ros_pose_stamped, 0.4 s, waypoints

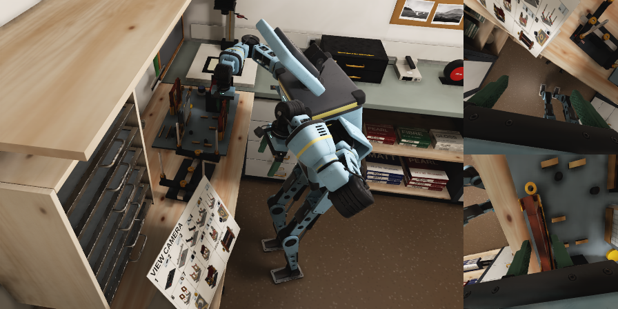R 351 -312 156, 0 0 -100, 94 -34 0, 36. L 317 289 353, 26 0 -97, 0 -100 0, 110. Base. Camera 637 1103 1175, -17 -71 -68, -98 20 3
right_pose: {position: {x: 0.3512, y: -0.3123, z: 0.1556}, orientation: {x: -0.817, y: -0.577, z: 0.001, w: 0.000}}
right_gripper: {position: 0.0362}
left_pose: {position: {x: 0.3170, y: 0.2890, z: 0.3527}, orientation: {x: 0.991, y: -0.001, z: 0.131, w: 0.001}}
left_gripper: {position: 0.1100}
base: {forward: 0.0000, left: 0.0000, turn_left: 0.000}

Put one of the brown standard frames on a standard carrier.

right_pose: {position: {x: 0.3518, y: -0.3119, z: 0.1557}, orientation: {x: -0.817, y: -0.577, z: 0.000, w: 0.000}}
right_gripper: {position: 0.0002}
left_pose: {position: {x: 0.3170, y: 0.2889, z: 0.3527}, orientation: {x: 0.991, y: -0.001, z: 0.131, w: 0.001}}
